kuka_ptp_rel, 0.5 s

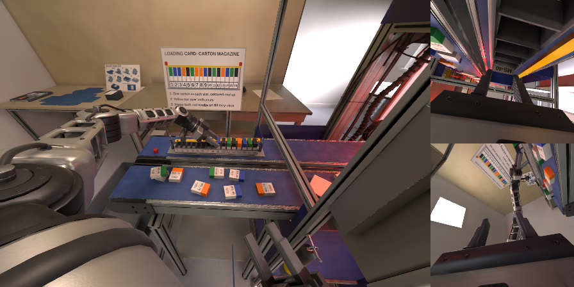R joints 18 45 -84 132 -103 -28 56, 252 43 1054, 47 84 26, -24 40 -88, 57. L joints 66 62 -82 62 139 -54 -82, 555 365 959, 42 -64 -64, 84 55 -1, 43. Torso joints 486. Base. Head 36 38. Camera 110 51 1372, 64 46 -61, 59 -81 0

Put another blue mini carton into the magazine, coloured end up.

L: PTP_REL {A1 0.09, A2 -0.14, A3 -0.16, A4 0.01, A5 -0.42, A6 0.14, A7 0.28}
L: GRIP(58.0)
